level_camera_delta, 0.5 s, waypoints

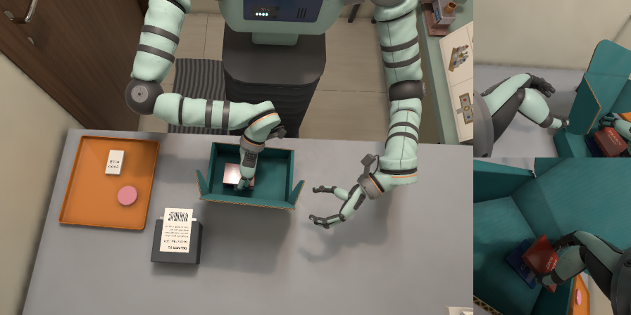R -1 864 255, -31 95 4, -11 0 -99, 56, tips 13 5 105, 18 73 105, 3 74 105. L 182 765 149, -86 47 18, 16 -10 98, 54, tips 13 -6 104, 18 -72 105, 4 -73 105. Base. Camera 1779, -1 94 33, 100 1 0

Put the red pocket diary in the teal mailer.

R499536500500500499486t501521498i499486499m500493499 L501500501500500500501t500500500i500500500m500499500 B500500500
